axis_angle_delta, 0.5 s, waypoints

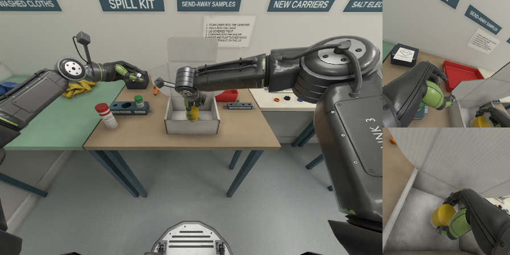R 562 -2 883, 0 0 -100, 96 -28 0, 48, tips 13 14 124, 24 76 125, 5 77 125, -10 43 56, -22 41 51. L 634 206 1012, 13 -87 -47, -99 -15 0, 24, tips 15 -20 125, 15 -74 125, 6 -43 74, -10 -41 66, -22 -39 60. Base. Head 0 46. Camera 104 2 1259, 69 0 -72, 0 -100 0

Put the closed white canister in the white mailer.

right position: 0.0 0.0 -1.0; rotation: 0.29 -0.84 -0.47 0.4; gripper: 5.0; thumb: 0.0 -0.2 0.0; index: 0.0 0.2 0.0; middle: 0.0 0.2 0.0; ring: 0.0 -0.1 0.0; little: 0.0 0.0 0.0
left position: 0.0 0.0 0.1; rotation: -0.21 -0.07 0.98 0.1; gripper: 2.4; thumb: 0.0 0.0 0.0; index: 0.0 0.0 0.0; middle: 0.0 -0.1 0.0; ring: 0.0 0.0 0.0; little: 0.0 0.0 0.0
base: 0.1 0.1 0.0
head: -0.1 0.0
